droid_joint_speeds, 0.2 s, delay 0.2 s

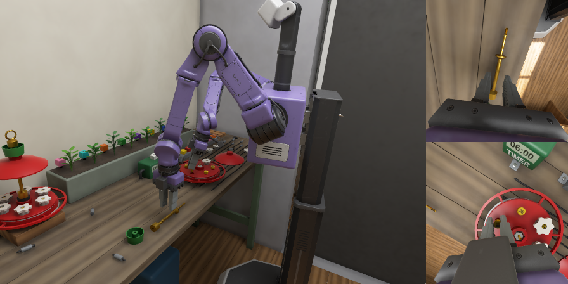R joints 117 7 57 117 -81 -57 96, 382 49 883, 26 14 -96, 50 -87 0, 16. L joints 149 10 -14 132 1 -17 69, 355 331 860, 0 0 -100, -98 20 0, 28. Torso joints 740. Base. Camera -5 1071 1381, 26 -91 -33, -95 -30 5

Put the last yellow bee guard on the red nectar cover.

[-0.06, 0.02, 0.03, -0.03, -0.01, -0.05, -0.01, 1.00, -0.02, 0.01, 0.00, -0.02, 0.00, 0.00, 0.00, 0.71, 0.001, 0.000, 0.000, 0.00]
